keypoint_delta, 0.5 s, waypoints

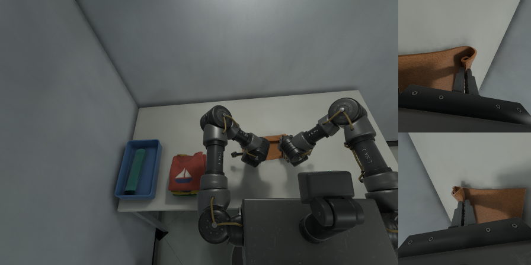R 297 1045 606, -4 63 78, -3 78 -63, 3. L 132 1045 610, 10 63 77, 3 -77 63, 4. Base. Camera 1074, -12 83 55, 99 14 0

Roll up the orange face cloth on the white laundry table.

R499502490501504497501497502 L501503490497503499497496505 B500500501
